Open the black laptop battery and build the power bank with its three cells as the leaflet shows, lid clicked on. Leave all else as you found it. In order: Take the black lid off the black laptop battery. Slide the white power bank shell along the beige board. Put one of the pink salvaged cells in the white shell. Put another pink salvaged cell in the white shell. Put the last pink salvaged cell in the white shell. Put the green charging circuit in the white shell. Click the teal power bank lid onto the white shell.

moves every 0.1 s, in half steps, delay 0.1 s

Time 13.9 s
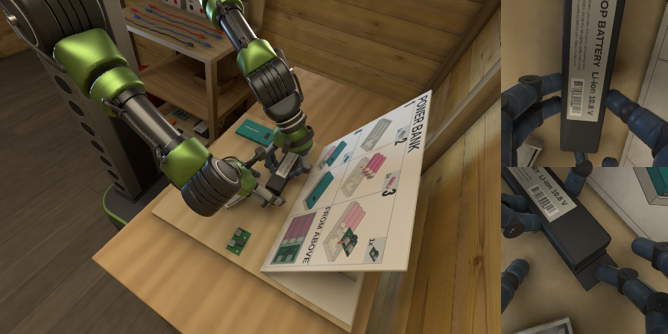C550 R523631339567570524546486412074t500441646i512549647m488516646e433545353 L533628353501600500588499452033t500525644i512475646m488475646e477539430

Rm500500503
R495516509m500503504
Rm500507504
Rm500511504
R495514509t500504500i500496500m500503500 L501496501
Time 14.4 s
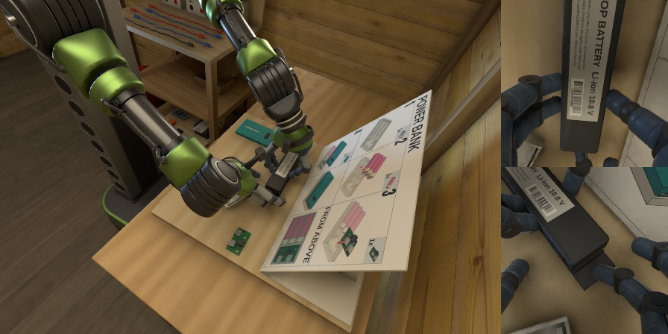C550 R523631339567570524546486412073t500441646i512549647m488515646e433545353 L533628353501600500588499452033t500525644i512475646m488475646e477539430

R493496510503502503500t500511500i500488500m500502500 L503478506500496500500
R488474510506508503500t500511500 L506462514500490500500
R470452518508522500500t500511500i500488500 L510462539500474500500
R449430526510536495500t500511500i500488500 L514476564500458500500
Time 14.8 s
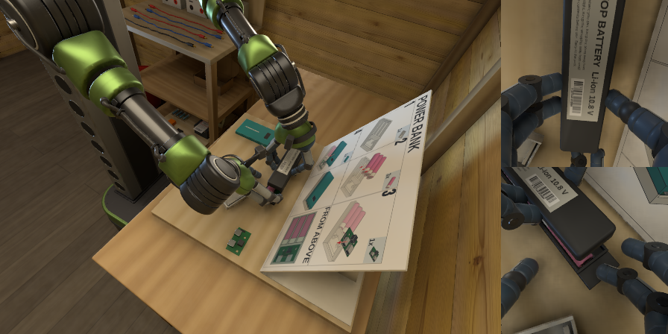C550 R522630340567571523544488411060t500451646i512539647m488517646e431547355 L534625354501600500589499455033t500525644i512475646m488475646e476541432

R427420536512548492500t500512500i500488500 L517492588500442500500
R410408545514560488500t500512500i500488500 L523500608500428500500
R403402550516568485500t500512500i500487500 L530504622500418500500
R407406548515566484500t500512500i500494500 L536506630501412501500
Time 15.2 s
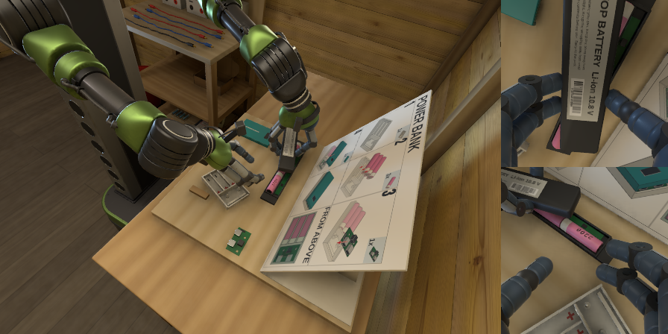C550 R508615346575566504511494401037t500466646i512524647m488517646e401556376 L538623371500600500600500493033t500525644i512475646m488475646e473547442

R424420539513556485500t500512500i500494500 L537508634501408501500
R450448525508536488500t500510500i500499500 L539508636501406501500
Rt500508497i500491497m500493498 L539508636501404501500
R492490503t500504500i500498500m500500501 L537508637501406501500
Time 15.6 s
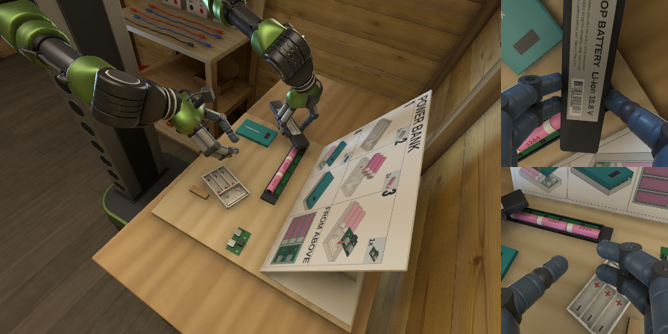C550 R498604350578562489486500401021t500479645i512518647m488516646e384555389 L544624393499600499589501546033t500525644i512475646m488475646e474549449

R499496501501502499500t500508497i500494498m500495498 L536512633503408503500
Rt500516494i500489496m500489496 L532526622504416501500
Rt500502500i500498500m500499500 L526540602504430501500
Rt500495503i500505502m500506502 L516552566503456500500
